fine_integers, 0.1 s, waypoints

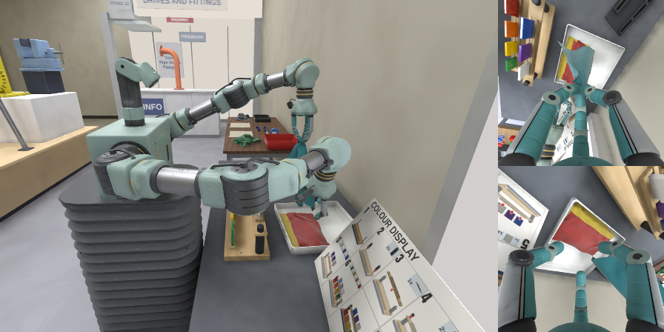R 609 -155 201, 2 38 -93, -13 92 37, 60, tips 0 -38 147, 33 19 146, -33 19 146. L 623 55 378, 7 0 -100, 63 78 4, 0, tips 0 7 148, 6 -5 149, -8 -5 149. Base. Camera 331 -830 617, 9 93 -37, 100 -9 1
60883,-15543,20065,-1932,30365,5909,5981,0,-3793,14669,3274,1930,14627,-3277,1881,14644,62270,5509,37817,10272,29008,297,39,0,731,14818,632,-541,14912,-754,-483,14860,0,0,0

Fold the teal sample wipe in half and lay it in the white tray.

60840,-15608,19983,-2007,30293,5842,5975,0,-3803,14667,3285,1933,14620,-3289,1883,14637,62294,5643,37785,5155,30341,224,729,0,-849,13962,-1296,708,13612,1003,611,13679,10,-48,-3
